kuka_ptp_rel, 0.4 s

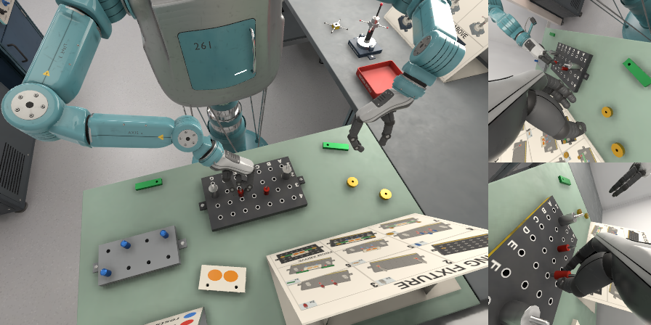R joints 83 34 -104 113 37 -41 13, 467 -37 66, 41 -8 -91, 17 98 0, 4, tips 15 33 124, 16 58 125, 7 45 62. L joints 54 69 -47 109 98 -66 -78, 470 297 161, 42 6 -91, 15 98 13, 38, tips 15 -20 125, 23 -74 125, 6 -73 125. Torso joints 307. Base. Camera 759 -77 719, -50 9 -86, 25 97 -4

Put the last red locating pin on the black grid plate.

R: PTP_REL {A1 -0.58, A2 -0.19, A3 -0.03, A4 -0.39, A5 -0.81, A6 0.24, A7 0.01}
R: GRIP(0.0)
R: SET_thumb({thumb_x 1.1, thumb_y -0.2, thumb_z 0.1})
L: PTP_REL {A1 0.00, A2 -0.02, A3 0.00, A4 -0.06, A5 0.01, A6 -0.01, A7 -0.05}
L: GRIP(38.6)
